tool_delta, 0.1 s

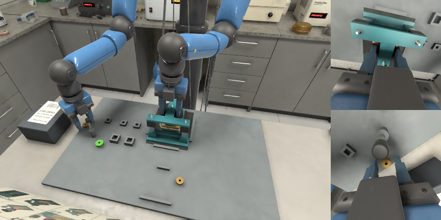R -308 533 499, 0 100 0, -68 0 -74, 40. L 15 446 474, 0 100 0, -98 0 21, 42. Base. Camera 1445, 0 68 73, 100 1 0

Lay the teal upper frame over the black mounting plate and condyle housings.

R500500504500500500471 L500500500 B500500500
